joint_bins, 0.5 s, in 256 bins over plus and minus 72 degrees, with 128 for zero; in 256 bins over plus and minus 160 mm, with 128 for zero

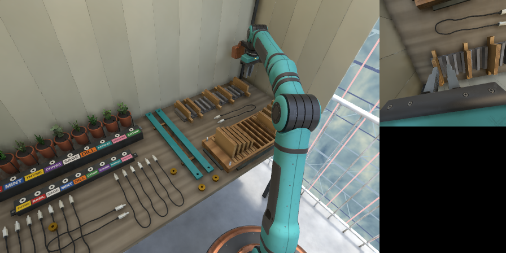R joints 21 25 67 0 88 -34, 849 -299 158, 0 0 -100, -23 97 0, 19. Base. Camera -26 397 805, 66 -27 -70, -36 -93 3

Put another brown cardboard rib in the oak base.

129 135 130 128 119 127 45 128 128 128
